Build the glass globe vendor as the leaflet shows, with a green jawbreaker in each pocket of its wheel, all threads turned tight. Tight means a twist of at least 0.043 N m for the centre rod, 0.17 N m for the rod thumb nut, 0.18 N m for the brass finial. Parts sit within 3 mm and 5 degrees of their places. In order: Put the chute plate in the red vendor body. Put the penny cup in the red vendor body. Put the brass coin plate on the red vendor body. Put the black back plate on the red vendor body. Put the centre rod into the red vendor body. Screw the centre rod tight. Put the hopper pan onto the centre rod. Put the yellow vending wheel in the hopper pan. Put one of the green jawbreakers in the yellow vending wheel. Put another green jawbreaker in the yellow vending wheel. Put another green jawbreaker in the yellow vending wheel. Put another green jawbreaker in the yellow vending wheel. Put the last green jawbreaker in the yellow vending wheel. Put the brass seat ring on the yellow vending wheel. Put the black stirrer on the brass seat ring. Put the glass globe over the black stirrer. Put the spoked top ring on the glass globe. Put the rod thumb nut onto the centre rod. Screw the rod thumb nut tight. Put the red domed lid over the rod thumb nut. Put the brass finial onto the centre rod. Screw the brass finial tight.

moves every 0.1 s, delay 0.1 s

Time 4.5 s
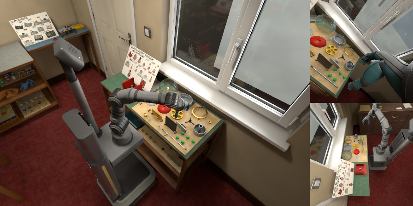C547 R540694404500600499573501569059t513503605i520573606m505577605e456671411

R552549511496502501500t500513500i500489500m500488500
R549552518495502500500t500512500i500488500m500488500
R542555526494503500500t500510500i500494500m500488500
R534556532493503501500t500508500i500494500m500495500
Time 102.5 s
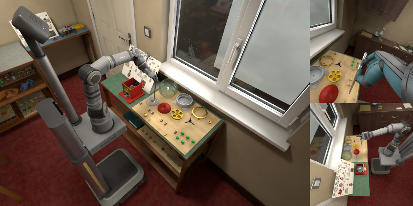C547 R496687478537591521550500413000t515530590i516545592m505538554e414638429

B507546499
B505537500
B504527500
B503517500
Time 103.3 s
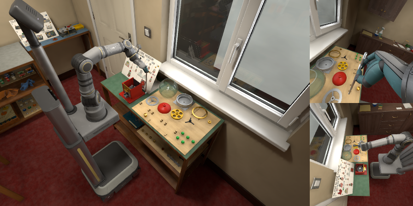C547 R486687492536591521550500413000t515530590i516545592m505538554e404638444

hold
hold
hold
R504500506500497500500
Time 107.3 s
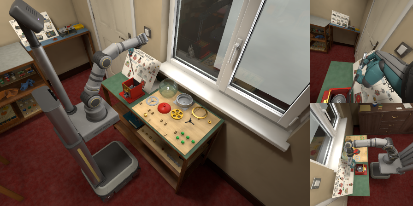C547 R448685542460591488470499596000t515530590i516545592m505538554e422647468

R485505493
R494504496499496500500
hold
hold
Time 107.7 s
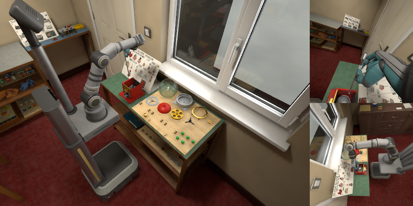C547 R443687540462591484461500592000t515530590i516545592m505538554e421646467

hold
hold
hold
hold
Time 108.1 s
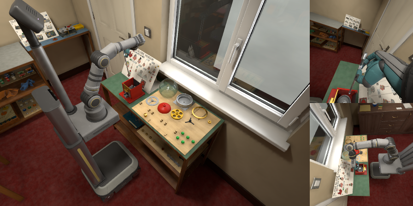C547 R443687540462591483460500592000t515530590i516545592m505538554e421646467

hold
hold
R501501498
R503504496
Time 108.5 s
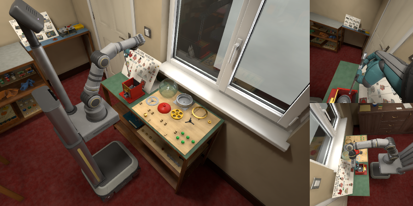C547 R443687540462591483460500592000t515530590i516545592m505538554e421646467

R505509491
R507514487
R509517485
R510519484
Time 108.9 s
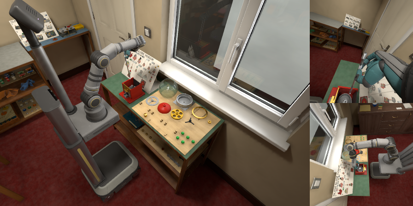C547 R444690537462591483460500592000t515530590i516545592m505538554e421646466

R509520485
R507520488
R504519492
R503518496
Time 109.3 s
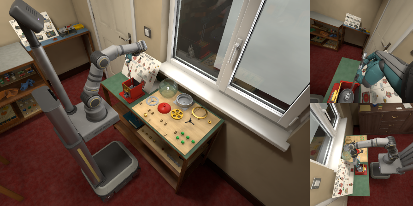C547 R447697533462591483461500592000t515530590i516545592m505538554e421645465

R501516498
R501513499
R501510499
R501506499
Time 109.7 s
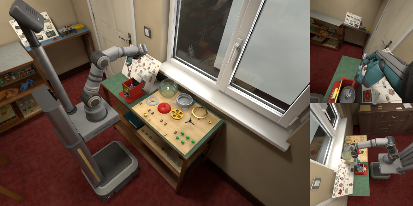C547 R447702532462591483461500592000t515530590i516545592m505538554e422646465

hold
hold
hold
hold
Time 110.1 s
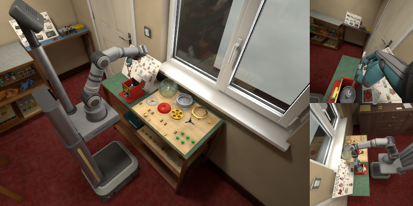C547 R447703532462591483460500592000t516530590i516545592m505538554e422646465

hold
R500501500
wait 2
R501499500
R501496500
R501490500
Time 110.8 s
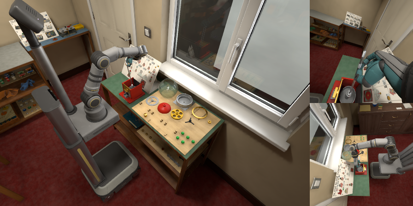C547 R447703532462591483461500592000t516530590i516545592m505538554e422646465

R500483501
R499479502
R498477505
R497477510
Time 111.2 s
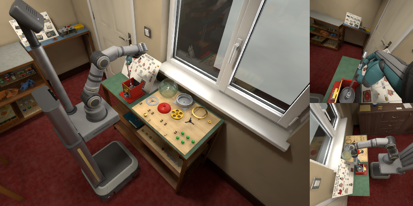C547 R447697533462591483460500592000t516530590i516545592m505538554e421645465

R496477513
R496478516
R495479516
R496482513
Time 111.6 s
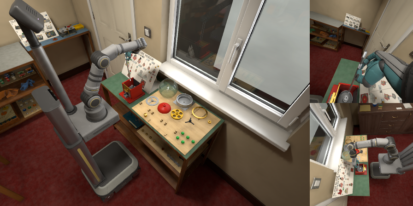C547 R445689538462591483460501592000t516530590i516545592m505538554e422646467

R497487510
hold
hold
hold
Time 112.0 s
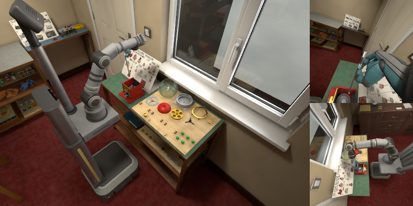C547 R445687540462591483460501592000t515530590i516545592m505538554e422647468

hold
hold
hold
hold
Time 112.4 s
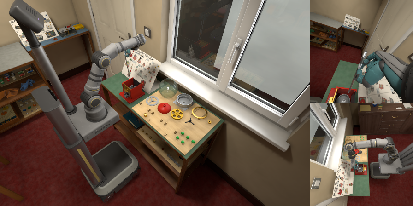C547 R445687540462591483460500592000t515530590i516545592m505538554e422647468

hold
hold
R502501498e497500502
R503504496
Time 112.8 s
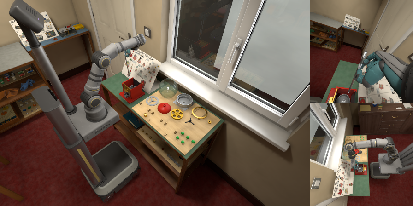C547 R445687540462591483461500592000t515530590i516545592m505538554e422647468

R505510492
R506515488
R508518485
R508520484
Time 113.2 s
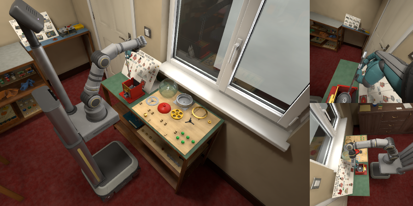C547 R446691537462591483461500592000t515530590i516545592m505538554e421646467

R508521485
R507522488
R504520492
R503519495
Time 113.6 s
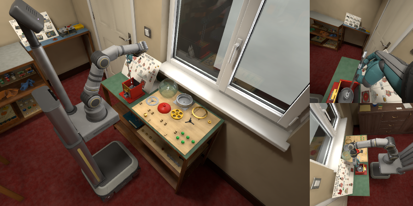C547 R448698533462591483461500592000t515530590i516545592m505538554e422646466

R502516498
R501513499
R501509500
R500506500
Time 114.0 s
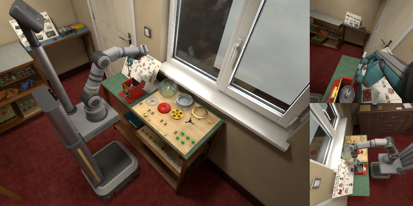C547 R449703532462591483460500592000t515530590i516545592m505538554e422646466

hold
R500502499
hold
hold
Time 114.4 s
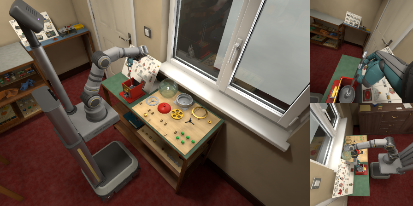C547 R448704532462591483460500592000t515530590i516545592m505538554e422647466

hold
R501499500
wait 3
R500497499
R500494499
R500488499
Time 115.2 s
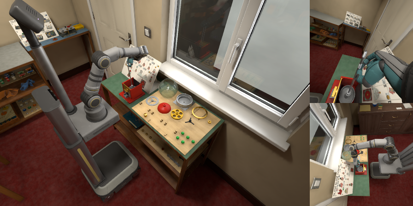C547 R448703532462591483460500592000t515530590i516545592m505538554e422646466

R501483500
R500479503
R499477506
R497477510
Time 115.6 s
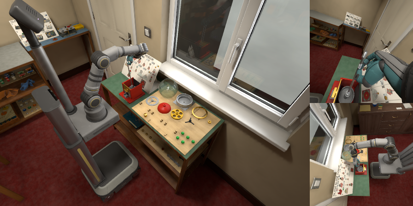C547 R448698533462591483460500592000t515530590i516545592m505538554e422646466

R496477513
R495478515
R495479516
R496483514
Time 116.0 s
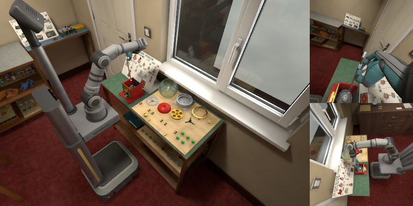C547 R447691537462591483460501592000t515530590i516545592m505538554e422647468

R497487510
hold
hold
R500498501
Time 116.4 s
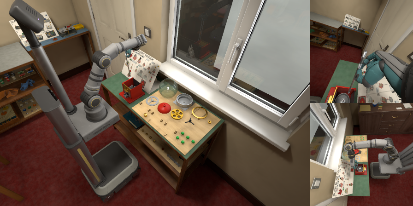C547 R446688540462591483460501592000t515530590i516545592m505538554e422648469

hold
hold
hold
hold
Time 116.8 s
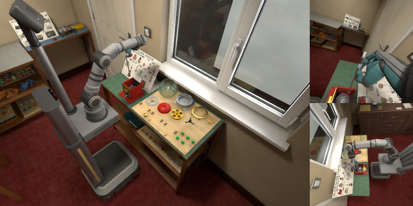C547 R446688540462591483460500592000t515530590i516545592m505538554e422648469

hold
hold
R501501497
R502504495
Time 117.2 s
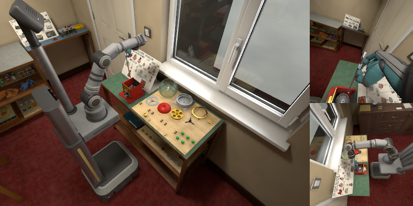C547 R446688540462591483460500592000t515530590i516545592m505538554e422648469

R504510491
R505514487
R506518484
R506520483
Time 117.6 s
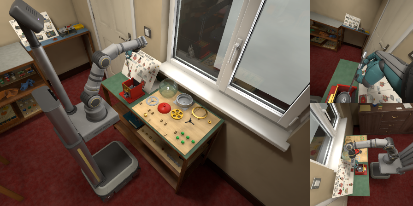C547 R447692537462591483461500592000t515530590i516545592m505538554e422647467

R505520485
R504520488
R503519491
R502518495
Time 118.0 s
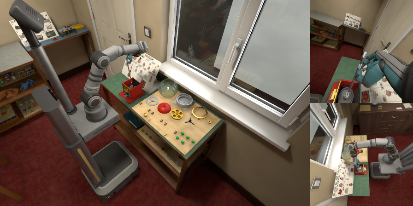C547 R448698533462591483461500592000t515530590i516545592m505538554e422646466

R502516498
R501513499
R501509500
R500506500
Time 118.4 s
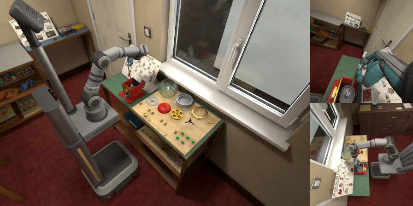C547 R449703532462591483461500592000t515530590i516545592m505538554e422646466

hold
hold
R501500499
R501500499
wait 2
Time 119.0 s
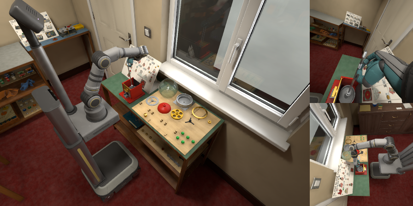C547 R449704532462591483460500592000t515530590i516545592m505538554e422647466

hold
R500497500
R500494500
R500488500
R500483500
R500479502
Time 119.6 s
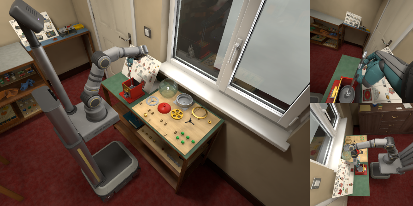C547 R448701532462591483461500592000t515530590i516545592m505538554e422646466

R499477505
R497477510
R496477514
R495478516
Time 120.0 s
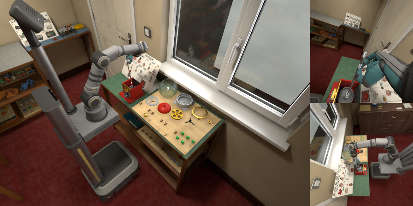C547 R448695534462591483460500592000t515530590i516545592m505538554e422646467

R496479516
R496483513
R497487509
hold
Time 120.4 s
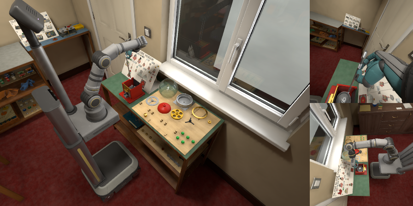C547 R446689539462591483460501592000t515530590i516545592m505538554e422648469

R500496502
hold
Rt499503498i500495497
hold
